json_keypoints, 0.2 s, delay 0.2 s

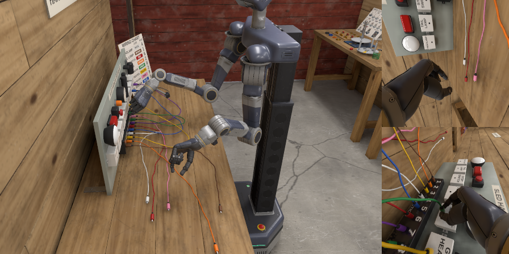R 645 14 977, 73 -1 -68, 2 100 0, 3, tips 15 34 124, 16 58 125, 7 45 64, -10 43 57, -21 41 52. L 421 489 971, 33 69 -64, -90 43 0, 12, tips 15 -27 125, 15 -66 125, 6 -44 75, -10 -40 66, -21 -40 59. Base. Camera 424 1415 1733, -5 -85 -52, -100 6 0
{"right": {"points": [557.4, 15.2, 1059.3, 644.7, 2.4, 977.1, 645.1, 25.2, 977.1], "thumb": [15.2, 33.7, 124.0], "index": [15.8, 58.0, 125.4], "middle": [6.7, 45.2, 63.8], "ring": [-9.8, 42.8, 57.2], "little": [-21.5, 41.1, 51.9]}, "left": {"points": [381.3, 406.1, 1047.8, 406.1, 496.0, 970.6, 435.4, 482.1, 970.6], "thumb": [14.8, -27.4, 124.6], "index": [15.1, -65.8, 125.5], "middle": [6.3, -43.9, 74.5], "ring": [-9.7, -40.1, 65.8], "little": [-21.1, -39.5, 59.1]}, "base": [0.0, 0.0, 0.000]}

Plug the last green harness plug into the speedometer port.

{"right": {"points": [563.0, 14.5, 1059.0, 650.3, 2.9, 976.8, 650.6, 23.1, 976.8], "thumb": [16.2, 40.9, 122.0], "index": [16.9, 51.0, 123.2], "middle": [6.6, 45.2, 63.9], "ring": [-9.9, 42.8, 57.1], "little": [-21.1, 41.3, 51.5]}, "left": {"points": [381.4, 405.9, 1047.9, 406.3, 495.8, 970.7, 435.4, 482.0, 970.7], "thumb": [14.5, -27.5, 124.9], "index": [14.6, -65.9, 125.5], "middle": [6.2, -43.7, 74.5], "ring": [-9.8, -40.0, 65.4], "little": [-20.8, -39.6, 58.7]}}
